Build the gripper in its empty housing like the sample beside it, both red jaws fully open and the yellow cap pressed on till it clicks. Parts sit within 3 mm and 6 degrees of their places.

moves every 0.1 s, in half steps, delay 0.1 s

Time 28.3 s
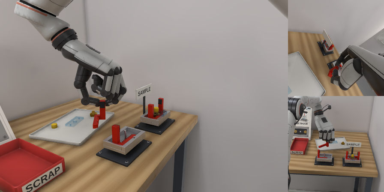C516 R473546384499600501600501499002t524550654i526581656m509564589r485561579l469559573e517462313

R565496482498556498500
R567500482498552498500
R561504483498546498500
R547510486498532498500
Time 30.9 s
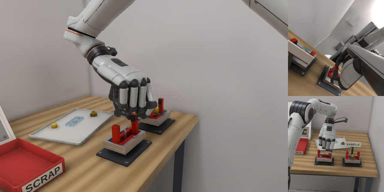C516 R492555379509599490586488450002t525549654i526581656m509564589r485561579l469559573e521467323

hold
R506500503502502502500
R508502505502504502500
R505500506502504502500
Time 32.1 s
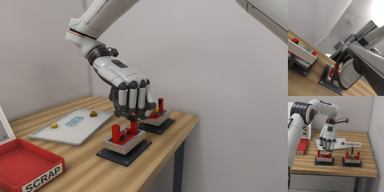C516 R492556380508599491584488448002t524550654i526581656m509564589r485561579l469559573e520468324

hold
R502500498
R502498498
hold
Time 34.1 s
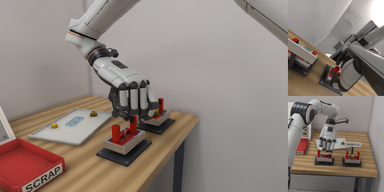C516 R492556380508599490584488448016t524540655i524593656m508562604r486557592l470555583e520468324

R502496498m500500501
R502494498r500500501
R502490500
R500478500500498500500
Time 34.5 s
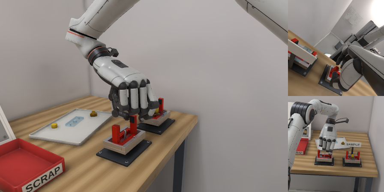C516 R492555380508599490584488448016t524540655i524593656m509561605r486557594l470555584e520468324

R500460500500494500500
R496436504502480502500
R491422513502464502500
R480424526502454502500
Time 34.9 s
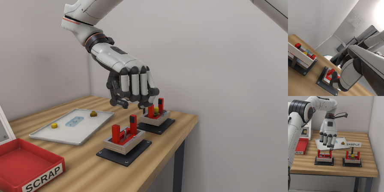C516 R491543382508599493592490461016t524540655i524593656m509561605r486557594l470555584e521464320

R467436541502448502500
R460460552502444502500
R455480558502444502500
R455496560502444504500
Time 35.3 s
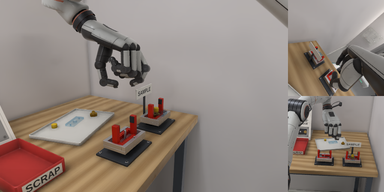C516 R482533393509600496600491501016t524540655i524593656m509561605r486557594l470555584e518465318

R457506558503444506500
R457512558503444506500
R459516556505444506500
R459520556505444508500
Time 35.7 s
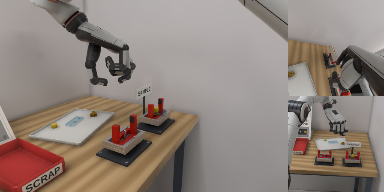C516 R473536406508600499590493542016t524540655i525593656m509561605r486557594l470555584e516467318

R458522554503444508500
R459528556501442508500
R459534556501444508500
R461540556501446508500
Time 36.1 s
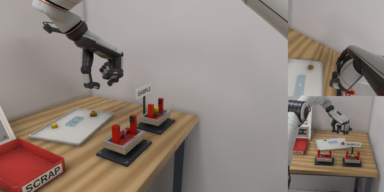C516 R463542418505600500565497576016t524540655i525593656m509561605r486557594l470555584e517466318

R461548556501444508500
R464558551501446508500
R470566545501450508500
R480564528501464508500
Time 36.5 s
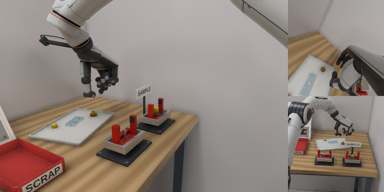C516 R455554429503600499529500596016t524540655i525593656m509561605r486557594l470555584e517469323

R489552515503478508500
R496540504503490506500
R500528500
R502516500
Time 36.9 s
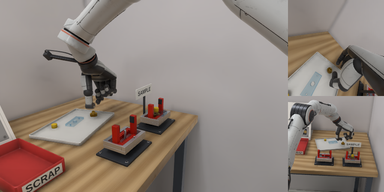C516 R453564431501600499520501598016t524540655i525593656m509561605r486557594l470555584e518471324

R502504500502500502500
hold
hold
hold
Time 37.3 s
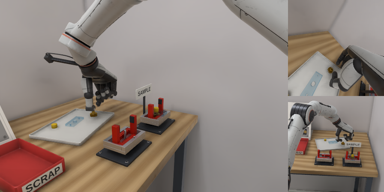C516 R453564431500600500520500598016t524540655i525593656m509561605r486557594l470555584e518470324

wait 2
R496504498
R492512499
R490520499
R492522499
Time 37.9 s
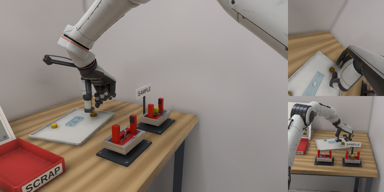C516 R451567431500600500520500598016t524540655i525593656m509561605r486557594l470555584e517472325

R496518498
R500512498
hold
R500500500
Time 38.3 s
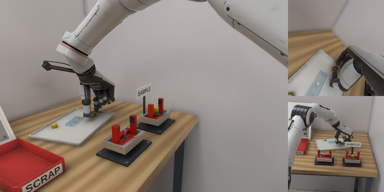C516 R451571431500600500520500598016t524540655i525593656m509561605r486557594l470555584e516474326

hold
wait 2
Rt500503499i500497500
Rt500505499i500495500
Rt500504500
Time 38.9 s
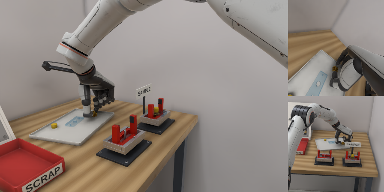C516 R450571431500600500520500598012t524543654i525591656m509561605r486557594l470555584e516474326

Rt500503500i500495500
Rt500497500i500495500
Ri501495500
Rt500499500i500499499
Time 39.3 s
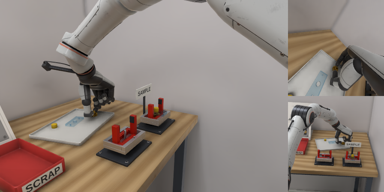C516 R450571431500600500520500598011t524542654i525586657m509561605r486557594l470555584e516474326

R502498498t501505499i501497498m500500499r500500498l500500499
Rt501506499i501496498m500500496r500500496l500501497
Rm500500495r500500496l501500496
Rm500500495r500500496l501501496
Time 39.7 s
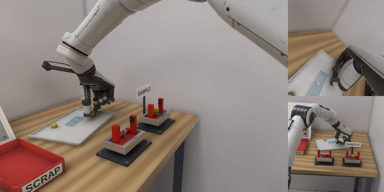C516 R451571431500600500520500598009t524544655i526586656m509561601r486557590l470556581e516474326

Rt500505498i500495498m500500496r500500496l501501497
Rt500506498i500494498m500500496r500501496l500501497
Rt501507498m500500496r500501496l500501497
Ri501493497m500500496r500501496l500501497
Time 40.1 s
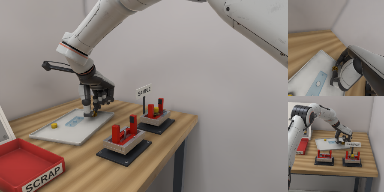C516 R450570431500600500520500598009t524544655i525586657m509561595r486558585l470557577e516474326

R502496500t501508497m500501496r500501496l500501497
R502484500i502492497m500501497l500501497
R504468498m500501497r499501497
R507446487
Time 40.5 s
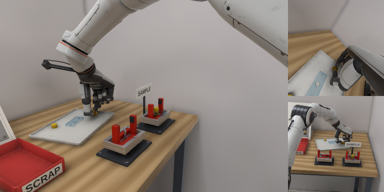C516 R451567431500600500519500598009t524544655i526585657m509563591r486559581l469559573e516473325

R516432475i501492496m500501498r499502498l500501499
R528428453
R539432436
R546442424500506498500
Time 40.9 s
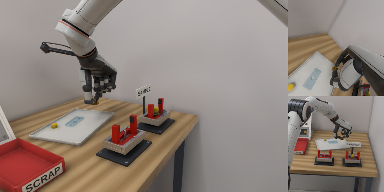C516 R456553422499600501519500598010t524544655i526585657m509564589r485560580l469560572e523460316

R551452419498514498500
R551464417498530498500
R549470419498546498500
R544476426498554496500
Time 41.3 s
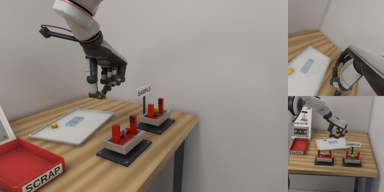C516 R467544404498600502540499592010t524544655i525585657m509564589r485560580l468560572e531449304

R542480430496556496500
R540486432496556496500
R542488434496556496500
R540494434498556496500
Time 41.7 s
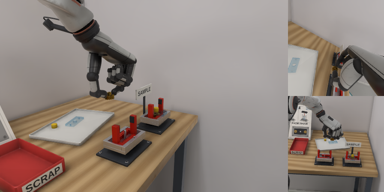C516 R476541389499600501574500567010t524544655i525585657m509564589r485560580l468560572e532447299

R542504430498556496500
R542522430496556496500
R540536434496552498500
R528546455496536498500
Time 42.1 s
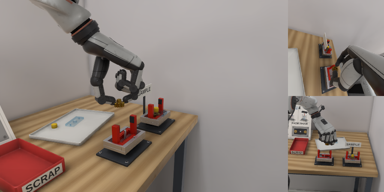C516 R485545375499600501595501532010t524544655i525585657m509564589r485560580l468560572e532447298

R518548474498524498500
R509542489
R504530498
R502514500
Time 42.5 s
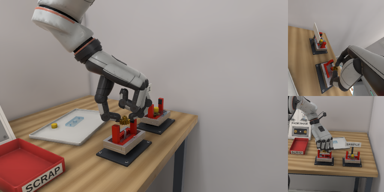C516 R487554372500600501598500522010t524544655i525585657m509564589r485560580l468560572e529448300

R502504498
R502498498
hold
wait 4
R502500500500502500500
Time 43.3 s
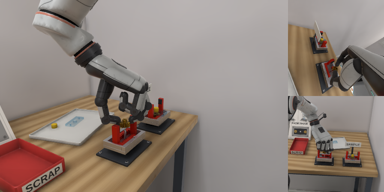C516 R487554372500600500598500522010t524544655i525585657m509564589r485560580l468560572e529449300

R502506502
R502508502
R502508500498500500500
R502508500
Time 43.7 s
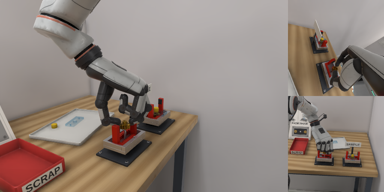C516 R487556372500600500598500521010t524544655i525585657m509564589r485560580l468560572e528449301

R502510500
R502510500
R502510500
R502508500
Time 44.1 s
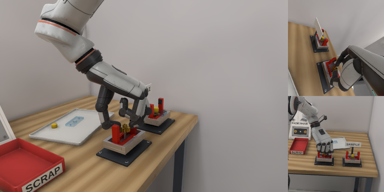C516 R487559372500600499598500521010t524544655i525585657m509564589r485560580l468560572e528450302

R502510500
R502512500
R502512500
R502510500
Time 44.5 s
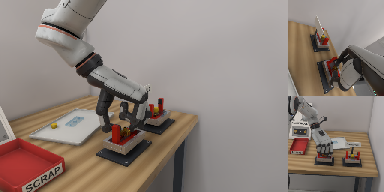C516 R487561372500600499598500521010t524544655i525585657m509564589r485560580l468560572e527451303

R502510500
R502498500
hold
hold
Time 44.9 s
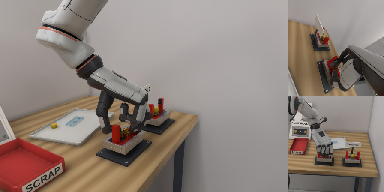C516 R487562372500600499598500521010t524544655i525585657m509564589r485560580l468560572e527451303

hold
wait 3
R500500500502500500500
hold
R500498500500494502500
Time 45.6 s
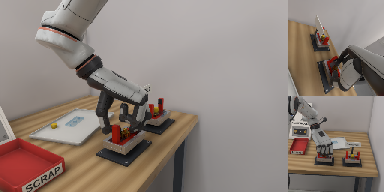C516 R487562372500600500598500521010t524544655i525585657m509564589r485560580l468560572e527451302

R500500502500488502500
R500500502500486500500
R500500500500488500500
R500500500500502500500
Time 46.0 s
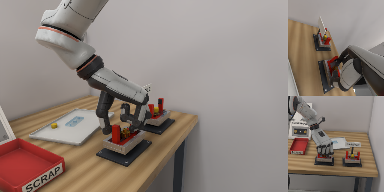C516 R487562372500600500596500530009t524544655i525586657m509564589r485560580l468560572e528449301

R500498500500520500500
R500500500500528500500
R500500500500526500500
R502500500500512500500
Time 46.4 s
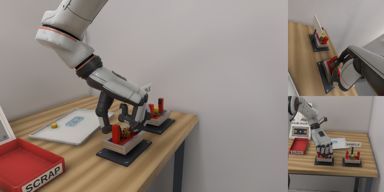C516 R487562372500600500599500513009t524544655i525586657m509564589r485560580l468560572e526452304

R504502500500494500500
R504500500500482500500
R506500497500476500500
R506500497500478500500
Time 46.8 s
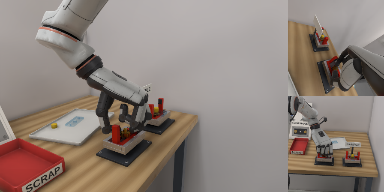C516 R487562372499600501597500524010t524544655i525585657m509564589r485560580l468560572e528450302

R504500498500486500500
R504500500500502500500
R504500498500518500500
R504500498500528500500
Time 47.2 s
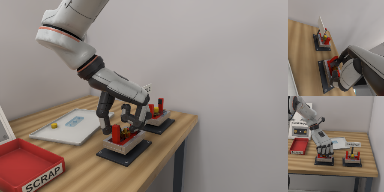C516 R487562372499600501597500524010t525543655i526585657m509564589r485560580l468560572e528450301

R502500500500526500500
R502500500500510498500
R500500502500492500500
R500500502500490500500
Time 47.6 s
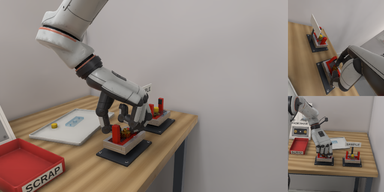C516 R487562372500600501599500516010t524544655i525585657m509564589r485560580l468560572e527451303

hold
hold
R502502500498498500500
R502506500498494500500
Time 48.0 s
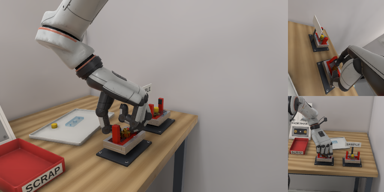C516 R487562372500600500598500518010t524544655i525585657m509564589r485560580l468560572e527451303

R500508500498494500500
R502498500500500500500
R502498500500500500500
hold
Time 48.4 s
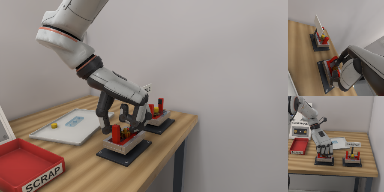C516 R487562372500600500598500520010t524544655i525585657m509564589r485560580l468560572e527451303

R502498500500500500500
hold
hold
hold
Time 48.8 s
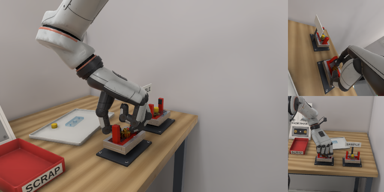C516 R487562372500600500598500520010t524544655i525585657m509564589r485560580l468560572e527451303

R500500500500498500500
R498500500500496500500
R498500500500486500500
R498500502500474500500
R498500502500472502500
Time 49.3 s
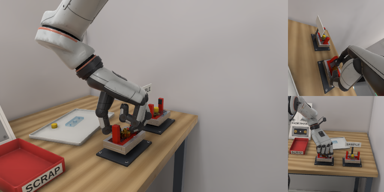C516 R487562372500600500596500528009t524544654i525586657m509564589r485560580l468560572e528449301

R498498500500476502500
R498498500500494500500
R498500500502514500500
R498500500502526500500
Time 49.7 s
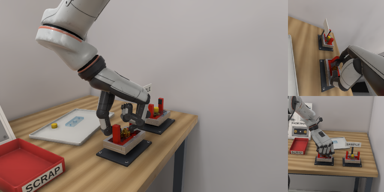C516 R487562372500600500593500537009t524545655i525586657m509564589r485560580l468560572e529449300

R498500500500528500500t502506498i501491495r500501499
R498502500498528500500
R500502500500528500500
R500500500500526500500
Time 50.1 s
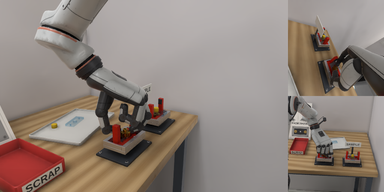C516 R487562372500600500599500517009t524545654i525586657m509564589r485561579l468560572e526452304

R500500500500526500500
R500500500500510500500
R502502500498488500500
R504500498498474500500
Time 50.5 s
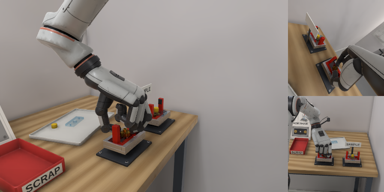C516 R487562372500600500600500506009t524545655i525586657m509564589r485561579l469560572e525452305

R506500497500472500500
R506500497500472500500
R504500498500472500500
R504500498500474500500
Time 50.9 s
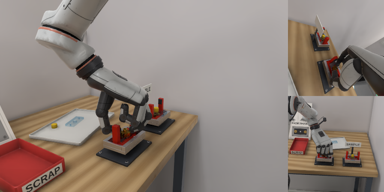C516 R487562371500600500596500527010t525544655i525585656m509564589r485561579l469560572e528449301

R504498498500476500500
R504498498500492500500
R502498498502514500500
R502500500502526500500
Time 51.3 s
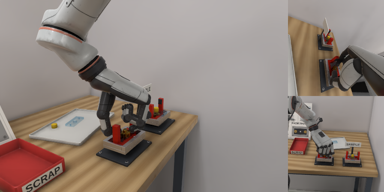C516 R487562371500600500593500537010t526543655i525585656m509564589r485561579l469560572e529448300

R502500500500528500500
R502500500500526500500
R502502498500526500500
R502502498500528500500
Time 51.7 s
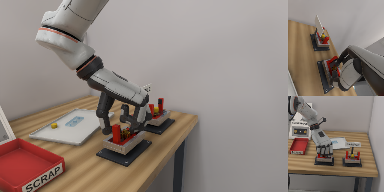C516 R487562371500600500599500517010t525543655i525585656m509564589r485561579l469560572e526451303

R502500500500526500500
R502500500498504500500
R500500502498478500500
R498500502500478502500
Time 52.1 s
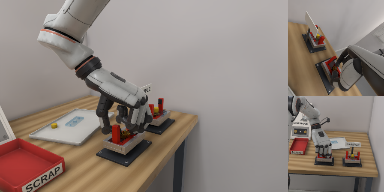C516 R487563371500600500600500508010t524543655i525585656m509564589r485561579l469560572e525452304

hold
hold
R500498502500498500500
R500500502500494500500
